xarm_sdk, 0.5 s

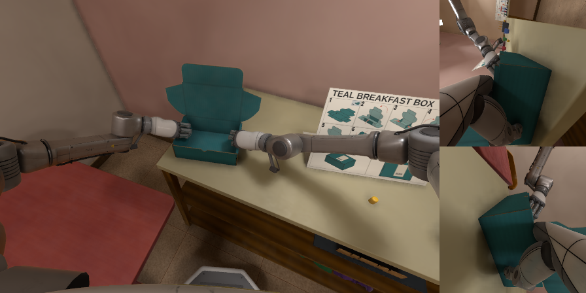R 650 -38 31, 68 14 -72, -1 98 19, 4, tips 17 42 132, 25 61 134, 6 63 134, -12 65 131. L 674 200 45, 65 -33 -68, 28 94 -18, 21, tips 16 -35 133, 24 -73 135, 6 -71 134, -11 -69 131. Base. Head 4 52. Camera 124 6 664, 61 4 -79, 7 -100 0
right.set_servo_cartesian([650.4, -38.0, 30.6, 165.2, 41.8, 170.4])
right.set_gripper_position(32)
right.move_thumb(17.3, 41.8, 132.3)
right.move_index(24.9, 61.1, 134.3)
right.move_middle(6.0, 62.7, 134.5)
right.move_ring(-11.7, 64.9, 130.6)
left.set_servo_cartesian([674.4, 199.8, 44.5, -165.1, 45.1, 174.1])
left.set_gripper_position(170)
left.move_thumb(16.1, -35.1, 132.6)
left.move_index(24.4, -73.4, 135.0)
left.move_middle(6.4, -70.5, 134.0)
left.move_ring(-11.5, -68.9, 131.4)
base.move(0.0, 0.0, 0.0)
head.move(4.0, 52.1)

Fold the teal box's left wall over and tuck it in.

right.set_servo_cartesian([648.2, -39.7, 15.3, 165.8, 43.0, 171.2])
right.set_gripper_position(2)
right.move_thumb(19.4, 63.4, 123.0)
right.move_index(22.9, 48.8, 129.4)
right.move_middle(6.5, 56.0, 132.2)
right.move_ring(-11.5, 63.1, 130.0)
left.set_servo_cartesian([676.3, 201.3, 41.0, -165.3, 44.9, 174.0])
left.set_gripper_position(20)
left.move_thumb(13.2, -50.6, 127.6)
left.move_index(23.5, -56.2, 130.0)
left.move_middle(6.5, -65.0, 132.8)
left.move_ring(-11.5, -67.0, 131.4)
base.move(0.0, -0.1, 0.0)
